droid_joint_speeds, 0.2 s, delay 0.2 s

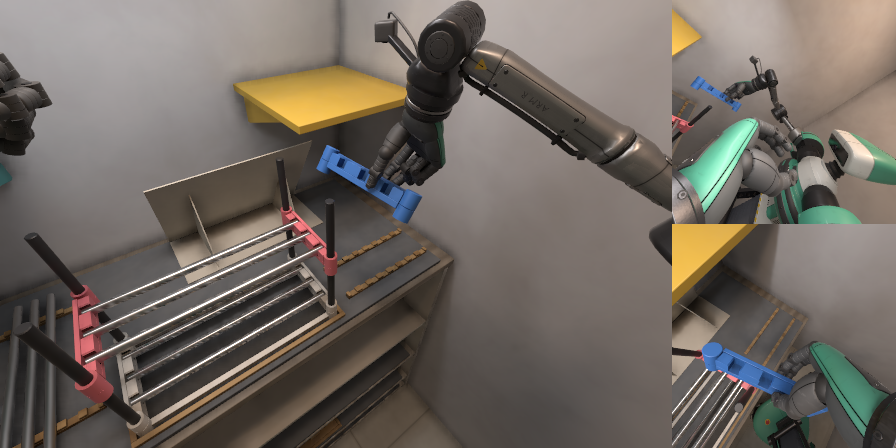R joints 76 41 -57 100 -108 104 -67, 495 -121 371, -8 57 -82, 52 -68 -52, 18, tips 15 29 124, 23 62 126, 6 62 125, -10 43 56, -22 42 51. L joints 38 39 4 98 145 -103 51, 301 222 572, -86 -51 2, -51 86 4, 27, tips 15 -26 125, 24 -68 126, 6 -68 126, -10 -41 66, -21 -39 60. Torso joints 427. Base. Head -6 40. Camera 87 -9 636, 76 -8 -65, -10 -99 0

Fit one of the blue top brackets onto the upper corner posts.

[0.66, -0.54, -0.75, -0.39, -0.15, 0.01, 0.29, 0.97, 0.000, 0.000, 0.000, 0.000, 0.000, 0.000, 0.000, 0.000, 0.000, 0.000, 0.000, 0.000, 0.000, 0.000, 0.000, 0.00, 0.00, 0.00, 0.01, -0.01, 0.01, 0.00, 0.72, 0.000, 0.000, 0.000, 0.000, 0.000, 0.000, 0.000, 0.000, 0.000, 0.000, 0.000, 0.000, 0.000, 0.000, 0.000, 0.001, 0.000, 0.000, 0.00, 0.00, 0.00]
